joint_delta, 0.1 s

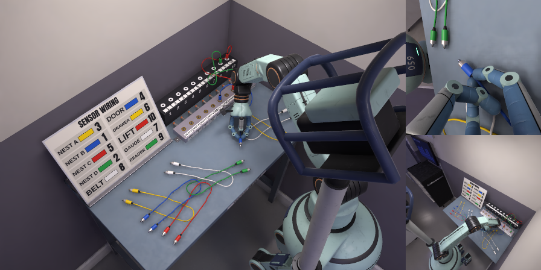R joints 20 49 84 19 78 16, 416 -80 27, -45 47 -76, 52 -56 -65, 15, tips 0 28 101, 7 3 143, -10 4 143. Torso joints 287. Base. Camera -89 673 1240, 41 -43 -80, -72 -70 0

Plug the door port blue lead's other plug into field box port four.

R488428532486471520485t500500500i488498493m510501496
